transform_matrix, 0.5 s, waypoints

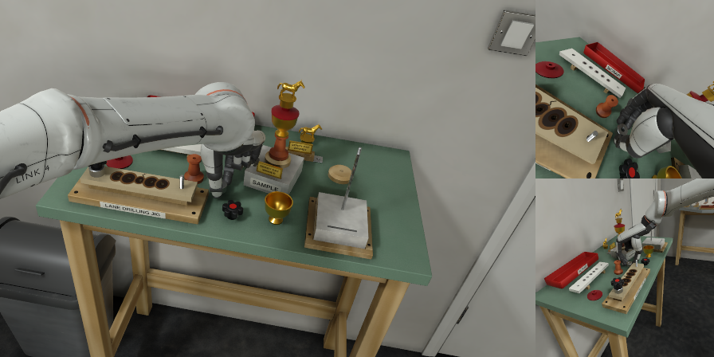R 789 -134 886, 5 1 -100, 98 19 5, 21, tips 22 44 177, 33 86 178, 9 86 178, -14 60 80, -31 59 72. Camera 79 -402 1513, 76 18 -62, 31 -94 11
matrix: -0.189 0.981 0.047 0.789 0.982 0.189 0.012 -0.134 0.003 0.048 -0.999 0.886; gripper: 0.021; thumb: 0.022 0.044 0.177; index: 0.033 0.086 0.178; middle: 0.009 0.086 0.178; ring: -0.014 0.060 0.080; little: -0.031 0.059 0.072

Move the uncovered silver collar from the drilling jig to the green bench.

matrix: -0.188 0.981 0.053 0.788 0.982 0.188 0.009 -0.134 -0.001 0.053 -0.999 0.881; gripper: 0.007; thumb: 0.023 0.051 0.175; index: 0.033 0.083 0.177; middle: 0.009 0.083 0.177; ring: -0.015 0.061 0.080; little: -0.030 0.059 0.072
